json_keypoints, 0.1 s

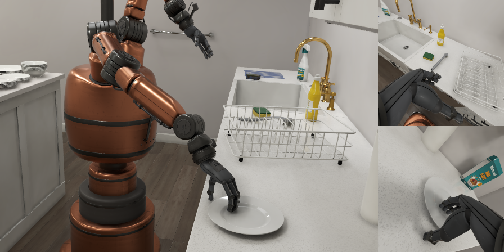R 530 -644 16, 6 -3 -100, 84 -54 6, 64, tips 12 2 104, 17 78 105, 3 80 105, -10 78 102. L 379 29 335, 37 -67 -64, -54 -72 44, 81, tips 13 10 103, 18 -89 104, 3 -89 105, -11 -90 102. Camera 562 -1591 511, -13 95 -30, 99 15 5
{"right": {"points": [523.1, -640.4, 135.6, 494.3, -621.5, 13.2, 565.2, -667.1, 18.6], "thumb": [12.5, 1.6, 104.5], "index": [17.3, 77.6, 104.8], "middle": [3.0, 79.7, 105.1], "ring": [-10.3, 78.2, 102.2]}, "left": {"points": [333.7, 108.7, 412.0, 351.6, -7.8, 356.8, 405.6, 64.9, 312.8], "thumb": [12.6, 10.3, 103.3], "index": [17.7, -89.0, 104.3], "middle": [3.4, -89.5, 105.3], "ring": [-10.6, -90.1, 102.1]}}

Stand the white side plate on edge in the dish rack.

{"right": {"points": [509.7, -631.2, 136.2, 480.4, -611.6, 14.1, 550.9, -657.1, 18.8], "thumb": [12.6, 1.3, 104.4], "middle": [3.2, 78.4, 105.5], "ring": [-10.4, 78.1, 102.2]}, "left": {"points": [333.8, 108.4, 412.1, 351.7, -8.0, 356.8, 405.6, 64.6, 312.8]}}
